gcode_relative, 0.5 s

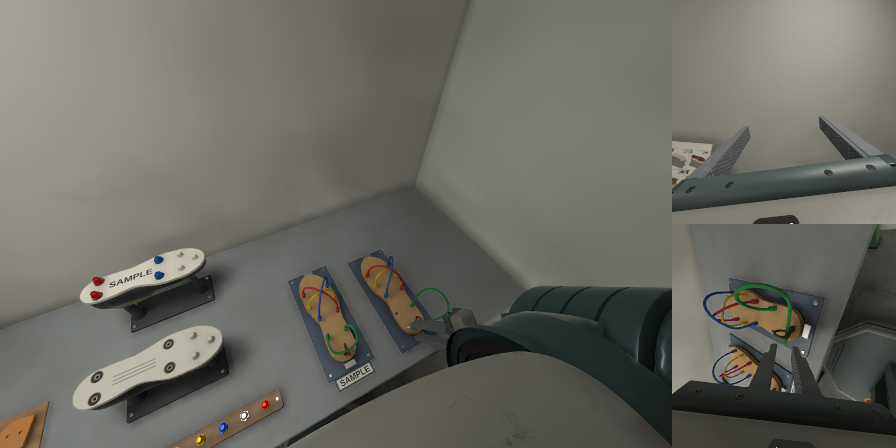R 229 -337 909, 58 21 -79, -81 2 -59, 27. L 428 511 1355, 99 -9 -7, -7 -96 28, 128. Base. Head -27 49. Camera 119 -34 1601, 59 -30 -75, -45 -89 0

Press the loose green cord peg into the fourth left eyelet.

T1 G91 G1 X14.9 Y-3.3 Z-19.5 A3.3 B-1.1 C0.4 S22.0
T2 G91 G1 X0.1 Y-0.1 Z0.0
